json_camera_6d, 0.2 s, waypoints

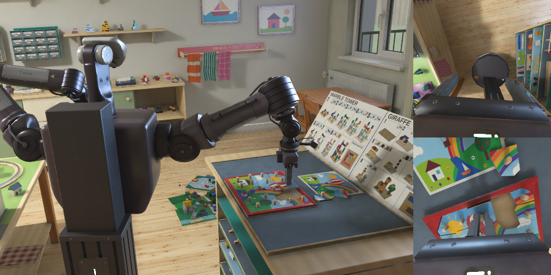R 303 159 1415, 4 95 32, -5 32 -95, 11. L -416 45 1374, 4 95 32, 100 -3 -6, 110. Base. Camera 667, -4 -95 -32
{"right": {"position": [0.303, 0.159, 1.415], "rotation": [0.998, -0.025, -0.060, -0.048, 0.322, -0.946], "gripper": 0.011}, "left": {"position": [-0.416, 0.045, 1.374], "rotation": [0.049, -0.320, 0.946, 0.998, -0.026, -0.060], "gripper": 0.110}, "base": [0.000, 0.000, 0.000]}

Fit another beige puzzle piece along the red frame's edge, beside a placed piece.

{"right": {"position": [0.304, 0.161, 1.415], "rotation": [0.998, -0.025, -0.061, -0.049, 0.322, -0.946], "gripper": 0.000}, "left": {"position": [-0.416, 0.045, 1.375], "rotation": [0.049, -0.319, 0.946, 0.998, -0.026, -0.060], "gripper": 0.110}, "base": [0.000, 0.000, 0.000]}
